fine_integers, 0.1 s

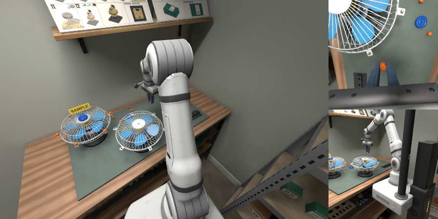R 591 -107 216, 0 1 -100, 97 26 0, 14. Base. Camera -2 111 707, 66 -35 -67, -47 -88 0
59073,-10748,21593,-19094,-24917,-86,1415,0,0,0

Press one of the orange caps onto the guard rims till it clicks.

52540,-11257,21986,-22188,-22112,79,46,15,1,0
